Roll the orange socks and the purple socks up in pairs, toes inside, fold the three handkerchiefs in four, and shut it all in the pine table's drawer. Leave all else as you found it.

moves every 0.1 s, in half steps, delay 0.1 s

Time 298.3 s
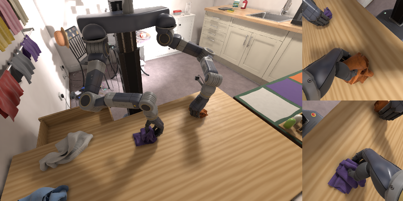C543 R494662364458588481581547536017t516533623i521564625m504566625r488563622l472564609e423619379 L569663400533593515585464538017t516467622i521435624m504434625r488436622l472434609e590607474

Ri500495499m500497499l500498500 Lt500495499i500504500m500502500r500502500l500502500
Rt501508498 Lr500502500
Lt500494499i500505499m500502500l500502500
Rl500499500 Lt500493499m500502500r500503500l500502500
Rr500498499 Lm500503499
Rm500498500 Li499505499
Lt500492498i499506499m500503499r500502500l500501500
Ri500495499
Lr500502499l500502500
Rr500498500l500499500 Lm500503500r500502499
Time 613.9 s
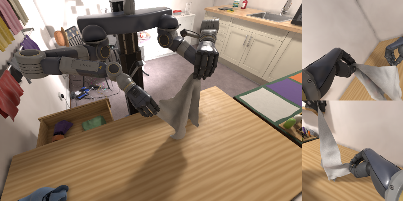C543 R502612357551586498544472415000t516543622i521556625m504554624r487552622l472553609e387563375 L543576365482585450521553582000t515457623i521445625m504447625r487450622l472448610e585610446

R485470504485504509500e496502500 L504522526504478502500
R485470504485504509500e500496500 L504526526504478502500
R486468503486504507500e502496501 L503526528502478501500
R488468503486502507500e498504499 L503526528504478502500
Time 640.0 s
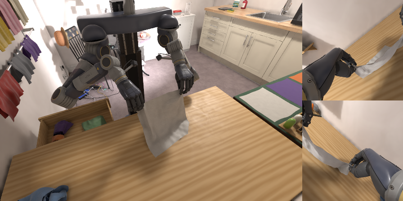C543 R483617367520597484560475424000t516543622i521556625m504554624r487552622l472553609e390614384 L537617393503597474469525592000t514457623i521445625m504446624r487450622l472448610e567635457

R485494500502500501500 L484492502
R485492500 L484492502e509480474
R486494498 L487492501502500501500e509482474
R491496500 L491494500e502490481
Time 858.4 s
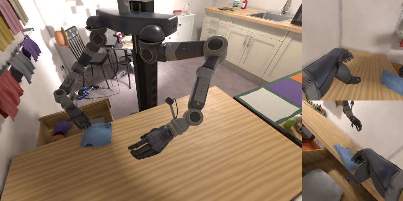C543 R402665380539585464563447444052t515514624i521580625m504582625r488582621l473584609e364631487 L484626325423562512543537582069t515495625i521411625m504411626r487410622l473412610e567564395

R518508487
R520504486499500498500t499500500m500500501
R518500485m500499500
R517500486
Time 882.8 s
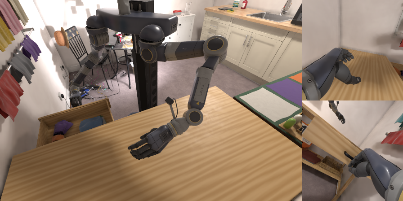C543 R359693447528572436529430434000t515542624i521551626m504549625r488551622l472553609e382629530 L484626325423562512543537582069t515495625i521411625m504411626r487410622l473412610e567564395

R508500484i499496499
R508500484500500500500
R510498483
R512500479
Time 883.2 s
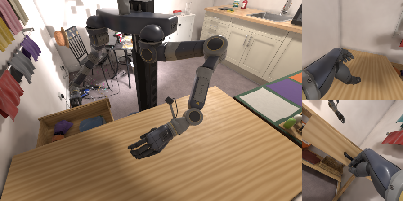C543 R360693444528572436529430434000t515541624i521551626m504545623r488551622l472553609e381629529 L484625325423562512543537582069t515495625i521411625m504411626r487410622l473412610e567564395

R514500475i500497499m500504502
R515500472t500504499i500498499
R515502472
R516502471
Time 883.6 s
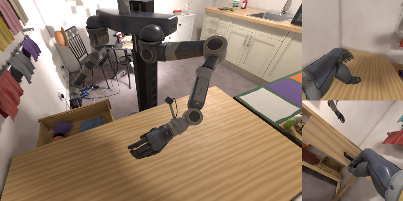C543 R361693440528572436529430434000t515540625i521549625m505545623r488550622l472553609e382630529 L484626325423562512543537582069t515495625i521411625m504411626r487410622l473412610e567564395

R518500470i501500500m499505502
R519500467t500504498i500501500
R519500465i500501500
R520500462e492504489
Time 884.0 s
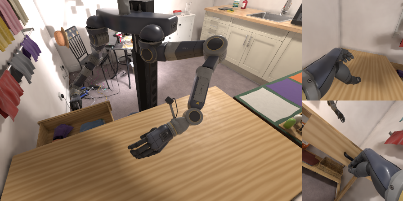C543 R364693435528572436529430435000t515539625i521549625m504544622r488550621l472553609e383632527 L484625325423562512543537582069t515495625i521411625m504411626r487410622l473412610e567564395

R520500462t500506498
R520500462
R518500463
R519500465
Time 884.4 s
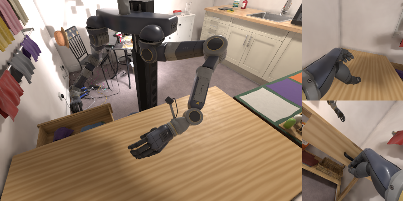C543 R366693429528572436529430435000t515539624i521549625m504544622r488550621l472553609e382633525 L484625325423562512543537582069t515495625i521411625m504411626r487410622l473412610e567564395

R519500465
R517500466
R517500471
R511500480
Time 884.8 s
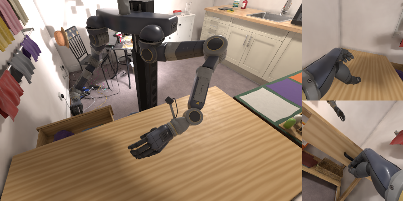C543 R369693423528572436529430435000t515539624i521549625m504544622r488550621l472553609e382635523 L484626325423562512543537582069t515495625i521411625m504411626r487410622l473412610e567564395

hold
hold
R505500494t500505498
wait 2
Ri501502500
hold
R506500491
R511500480e490500490
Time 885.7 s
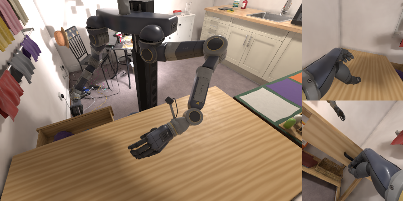C543 R370693422528572436529430435000t515539624i522549625m504544622r488550621l472553609e382635522 L484626325423562512543537582069t515495625i521411625m504411626r487410622l473412610e567564395

R517500469i500502500
R521500461i500502500
R522500458
R523500457
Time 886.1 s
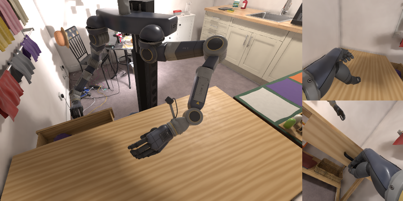C543 R372693416528572436529430435000t515539624i521549625m504544622r488549621l472553609e382636520 L484626325423562512543537582069t515495625i521411625m504411626r487410622l473412610e567564395

R524500454
R525500453t499505499
R524500451e507516468
R524500451
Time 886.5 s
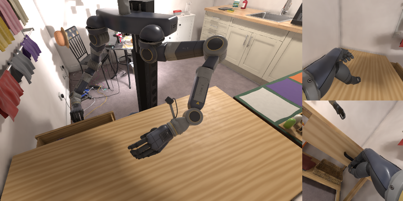C543 R376693408528572436529430435000t515539624i521549625m504544622r488549621l472553609e382638515 L484626325423562512543537582069t515495625i521411625m504411626r487410622l473412610e567564395

R526500450
R525500453
R525500453
R524500454
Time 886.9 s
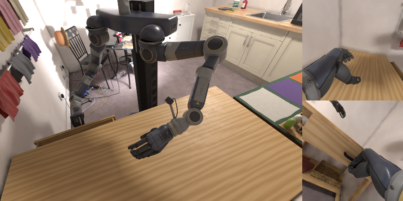C543 R380693398528572436529430435000t515539624i521549625m504544622r488549621l472553609e383641509 L484626325423562512543537582069t515495625i521411625m504411626r487410622l473412610e567564395

R523500457t500504498
R523500459e489502471
R520500462i501502500
R519500465
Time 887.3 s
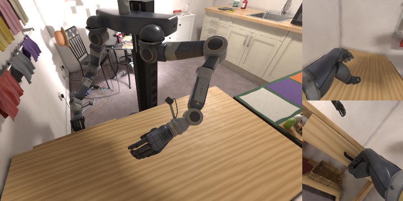C543 R384693390528572436529430435000t515539624i521549625m504544622r488549621l472553609e382642503 L484626325423562512543537582069t515495625i521411625m504411626r487410622l473412610e567564395

R517500469
R515500472i500503500
R514500478
R512500482
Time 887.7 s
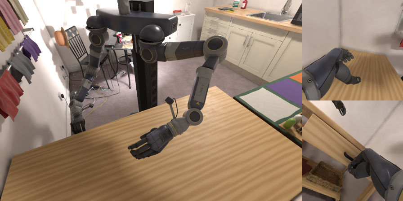C543 R386693384528572436529430435000t515539624i522549625m504544622r488549621l472553609e382642499 L484626325423562512543537582069t515495625i521411625m504411626r487410622l473412610e567564395

R510500483
R510500486e505504487
R510500486e508506487
R508500487e504502488
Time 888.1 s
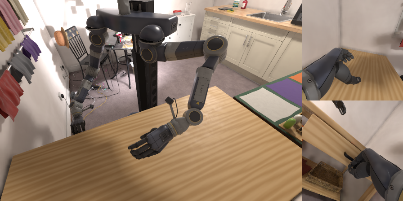C543 R388693382528572436529430435000t515539624i521549625m504544622r488549621l472553609e383643497 L484626325423562512543537582069t515495625i521411625m504411626r487410622l473412610e567564395

R508500487
R508500490
R508500490
R508500490
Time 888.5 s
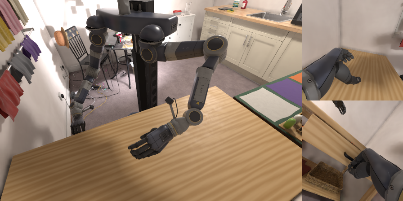C543 R388693380528572436529430435000t515538624i521549625m504543622r488549621l472553609e383644495 L484626325423562512543537582069t515495625i521411625m504411626r487410622l473412610e567564395

R509500489
hold
R508502490i500502500m499508504
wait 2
R503502498i501504501m499509504r499504501
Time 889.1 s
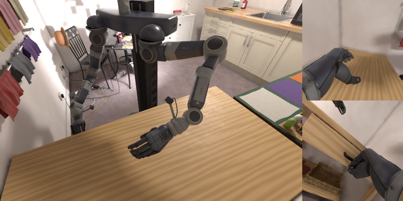C543 R388693380528571435529430435000t515538624i521548625m505542621r488547620l472553609e384644495 L484625325423562512543537582069t515495625i521411625m504411626r487410622l473412610e567564395

R500500507t500502499i501505501m499511504r499505501l500502500
R498498514t499497500i501510502m499511503r500504500l500505500
R495496521t499495500i501510501m499513503r500507500l500506500
R491494526t500494500i500512501m499514503r500508500l500506500
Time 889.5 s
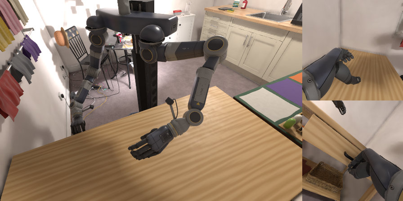C543 R388693382528572436529430434000t515537624i522552626m504549623r488552621l472556609e384644496 L484626324423562512543537582069t515495625i521411625m504411626r487410622l473412610e567564395

R488496528
R486496529t500497500i499504499r500505501l500504500
R488494528t500496501i500504499m501504500r500505501l500505500e493494522
R488492528503500500500r500504500e491492526
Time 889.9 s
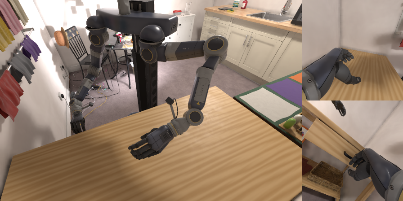C543 R385692388528572436529430435014t515532624i521561626m503561626r488560622l472562609e385644501 L484626325423562512543537582069t515495625i521411625m504411626r487410622l473412610e567564395

R486488529507502503500t500496501i500505500m501504500r500505500l500505500
R486482529507502503500t500497500m500503500r500504500l500504500
R487476531507502503500t500496500i500503500m500504500r500504500l500504500
R486472532507502503500t500496500i500504500m500504500r500504500l500505500
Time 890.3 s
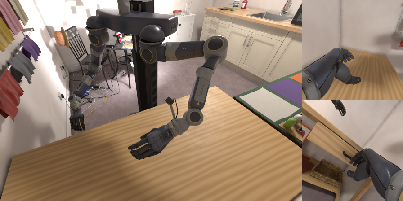C543 R382689394526575439530434431023t515528624i521566626m504566626r487566622l472568609e384642507 L484626325423562513543537582069t515495625i521411625m504411626r487410622l473412610e567564395

R487468534507502503500i500503500
R485466535507504503500t500496500i499505500m500505500r500505500l500505500
R485464535i499503500m500503500e480470541
R487460534504502502500t500494500i500505500m500506500r500506500l500505500e478466538
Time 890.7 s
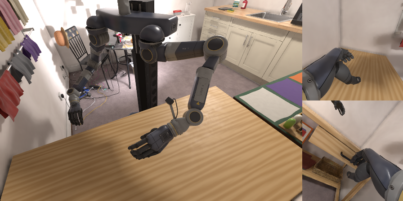C543 R379682401523578442529438427032t514523624i521571626m504571626r487571622l472573609e381637516 L484626325423562513543537582069t515495625i521411625m504411626r487410622l473412610e567564395

R487460534507502503500t501497500i500502500m500503500r500503500l500503500
R487462534507502503500t501494500i500506500m500506500r500506500l500506500
R489462532507502503500t500497500i500503500m500502500r500503500l501503500
R489462530507504503500t500493500i500507500m500506500r500506500l501506500
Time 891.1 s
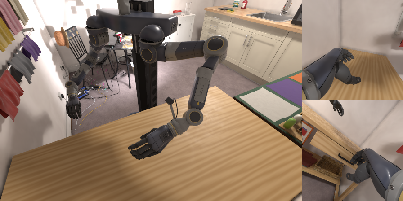C543 R376674408520581446529442424043t515518624i521576626m504576626r487577622l472579610e377630525 L484626325423562513543537582069t515495625i521411625m504411626r487410622l473412610e567564395

R491466529506504501500t500497500i500502500m500502500r500502500l500502500
R490468527506502501500t500493500i500506500m500507500r500507500l500506500
R489474522505502504500r500505500e481464521
R495484513e486476512
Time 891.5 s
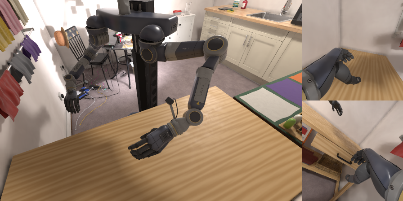C543 R374667414518584449528446420055t515512624i521582626m504582626r487582622l472585610e374622532 L484626325423562512543537582069t515495625i521411625m504411626r487410622l473412610e567564395

Re495492503
hold
hold
hold
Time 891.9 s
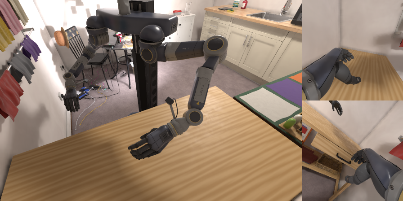C543 R374665415517585450528447420060t515509624i521584626m504584626r487585622l473587610e372619534 L484626325423562512543537582069t515495625i521411625m504411626r487410622l473412610e567564395

hold
hold
hold
hold
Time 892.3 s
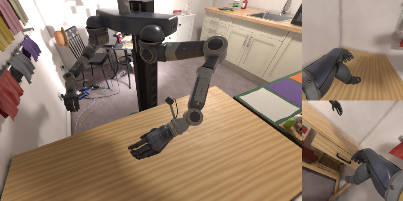C543 R374665415517585450528447420060t515509624i521584626m504584626r487585622l473587610e373619534 L484626325423562512543537582069t515495625i521411625m504411626r487410622l473412610e567564395

hold
hold
hold
hold
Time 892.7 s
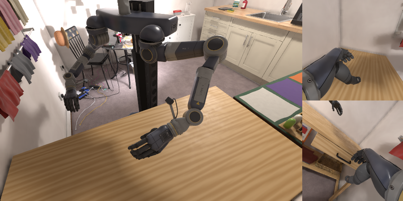C543 R374665415517585450528447420060t515509624i521584626m504584626r487585622l473587610e373619533 L484626325423562512543537582069t515495625i521411625m504411626r487410622l473412610e567564395

done
